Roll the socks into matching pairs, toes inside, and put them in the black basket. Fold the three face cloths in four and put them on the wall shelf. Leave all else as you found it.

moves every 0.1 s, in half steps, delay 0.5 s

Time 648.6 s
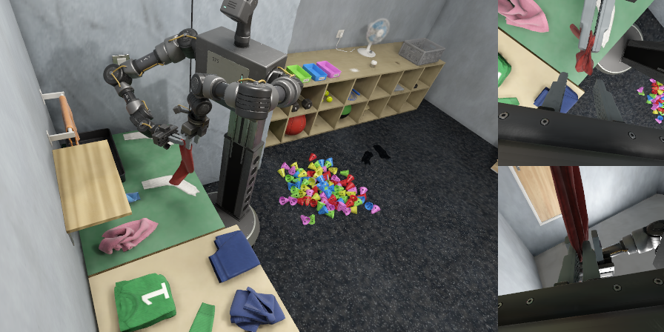C544 R461722501581479445556500583006e370708587 L471720494488599507556501583039e519630450

L537536473520500529500
L532538475518500528505
L526536481519500526500
L518536486519500526503
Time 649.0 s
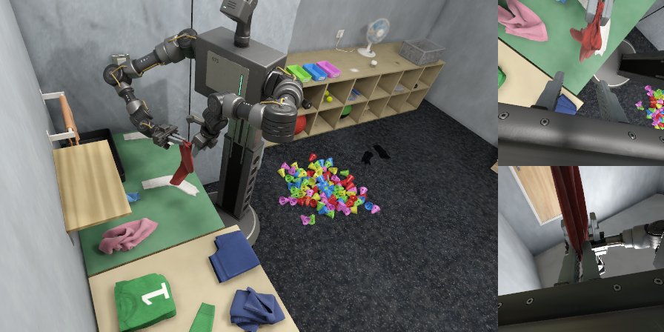C544 R461722501581479445556500583006e370708587 L478725488472594518556500583049e540640440

L511540490519500526500
L506546492520500529504
L503554493521500530500
L503560493521500532503e547566526
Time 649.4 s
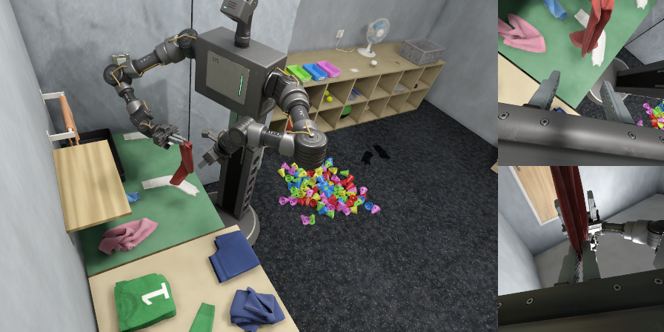C544 R461722500581479445556500583006e370708587 L485731483457585529556500583060e568657436

L503566495521500532500e535566525
L503568495521498532503e524566524
L502570496521498532500
L502566496520500529504
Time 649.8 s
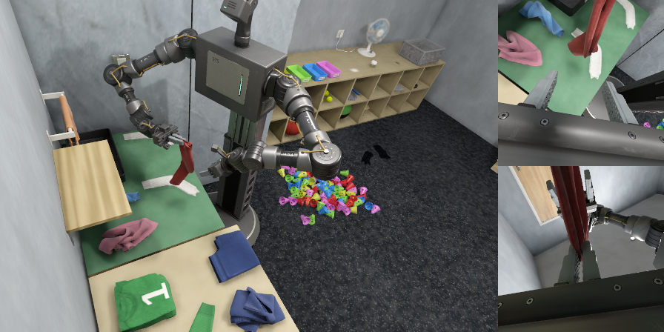C544 R461722501581479445556500583006e370708587 L488739481442572539556500583067e586672439

L502558496519500526500
L502550496516500523503
L501536498510498516500
L500524500507498510500
